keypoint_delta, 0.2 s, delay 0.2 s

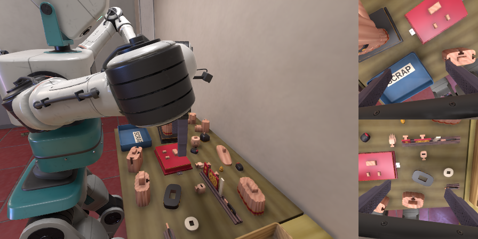R 2 301 516, 1 100 0, 15 0 -99, 128. L -154 355 799, 0 100 0, -8 0 -100, 128. Base. Camera 518, 1 41 91, 100 -1 0

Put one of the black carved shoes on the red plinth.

R564544534523499430502500577 L500500500 B500500500
